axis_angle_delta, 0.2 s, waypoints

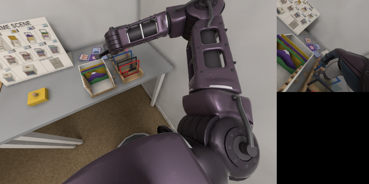R 568 -71 164, 20 1 -98, 97 9 20, 16, tips 12 25 105, 20 53 106, 6 54 105, -8 34 55, -18 33 50. Base. Camera 114 -31 500, 48 -22 -85, -42 -91 0

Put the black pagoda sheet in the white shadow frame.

position: 0.3 -5.6 -0.4; rotation: 0.29 0.45 -0.85 1.1; gripper: 1.6; thumb: 0.0 0.0 0.0; index: 0.0 0.0 -0.1; middle: 0.0 0.1 0.0; ring: 0.0 0.0 0.0; little: 0.0 0.0 -0.1
base: 0.0 0.0 0.0
